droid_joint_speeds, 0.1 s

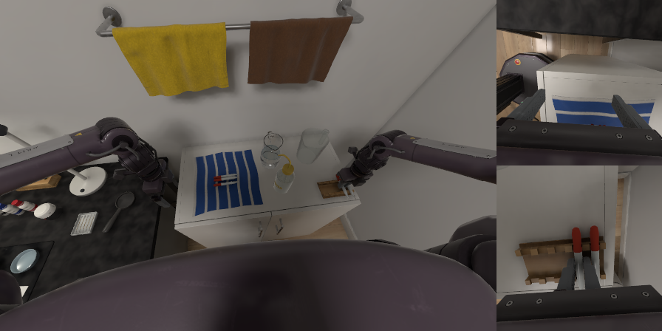R joints 83 75 -119 89 -54 -1 103, 398 -464 378, 0 0 -100, 2 -100 0, 13. L joints 83 60 -100 111 -76 -8 50, 417 259 473, 0 0 -100, 100 0 0, 110. Torso joints 797. Base. Camera 125 -9 1046, 54 -6 -84, -11 -99 0

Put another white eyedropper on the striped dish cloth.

[0.20, 0.20, 0.12, 0.22, -0.32, -0.04, -0.05, 0.91, 0.00, 0.01, 0.00, 0.01, 0.00, 0.00, 0.00, 0.00, -0.001, 0.000, 0.000, 0.00]
